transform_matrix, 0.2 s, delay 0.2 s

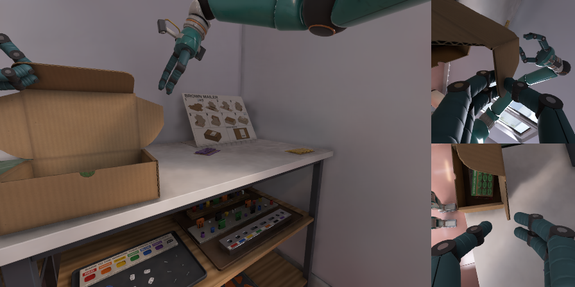R 657 -169 1018, 7 46 -89, 100 -6 4, 30, tips 0 -24 145, 12 23 147, -12 23 147. L 621 85 1024, -11 -96 -24, 41 -26 87, 0, tips 0 8 144, 12 -7 147, -12 -4 146. Base. Camera 175 -44 955, 86 -47 -18, -48 -88 0
right matrix: 0.030 0.997 0.066 0.657 0.887 -0.057 0.457 -0.169 0.460 0.045 -0.887 1.018; gripper: 0.030; thumb: 0.000 -0.024 0.145; index: 0.012 0.023 0.147; middle: -0.012 0.023 0.147
left matrix: 0.905 0.411 -0.106 0.621 0.007 -0.264 -0.965 0.085 -0.424 0.873 -0.242 1.024; gripper: 0.000; thumb: 0.000 0.008 0.144; index: 0.012 -0.007 0.147; middle: -0.012 -0.004 0.146
base: 0.000 0.000 0.000

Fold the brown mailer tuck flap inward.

right matrix: 0.030 0.997 0.066 0.658 0.887 -0.057 0.457 -0.169 0.460 0.045 -0.887 1.018
left matrix: 1.000 0.022 0.007 0.617 0.016 -0.460 -0.888 0.085 -0.017 0.888 -0.460 1.002; thumb: 0.000 -0.015 0.130; index: 0.012 0.014 0.135; middle: -0.012 0.012 0.137
